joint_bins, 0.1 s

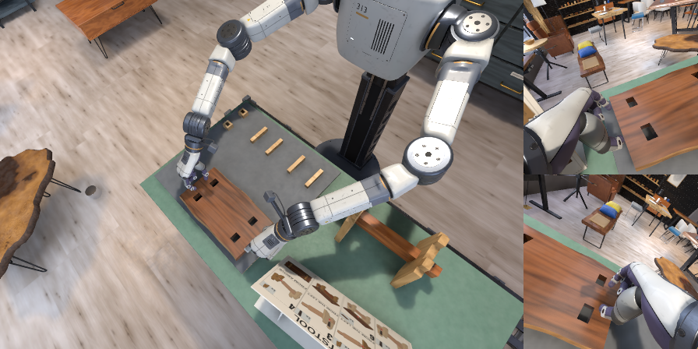R joints 71 27 -86 52 69 -39 36, 758 -192 86, 0 20 -98, 100 -1 0, 24, tips 16 21 124, 16 75 125, 7 44 73, -10 40 65, -21 39 59. L joints 74 22 -96 50 85 -29 38, 757 110 89, 0 -40 -91, -100 1 0, 37, tips 15 -11 124, 15 -83 125, 6 -44 75, -10 -40 66, -22 -39 60. Torso joints 802. Base. Camera 838 334 946, -26 -39 -88, -71 70 -10

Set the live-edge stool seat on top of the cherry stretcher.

128 128 128 128 128 128 128 101 128 128 128 128 128 128 128 128 128 128 128 128 128 128 128 128 128 128 128 129 128 127 101 128 128 128 128 128 128 128 128 128 128 128 128 128 128 128 128 128 128 128
